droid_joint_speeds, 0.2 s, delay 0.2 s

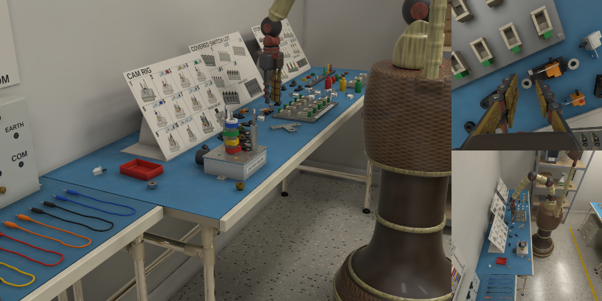R joints 3 23 41 87 0 29 -158, 572 -28 53, -1 0 -100, 44 90 0, 31. Torso joints 281. Base. Camera -128 1924 615, 39 -85 -35, -91 -41 -2

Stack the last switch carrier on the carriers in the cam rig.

[0.00, 0.03, 0.01, -0.02, 0.00, -0.03, 0.00, 0.76, 0.000, 0.000, 0.000, 0.00]
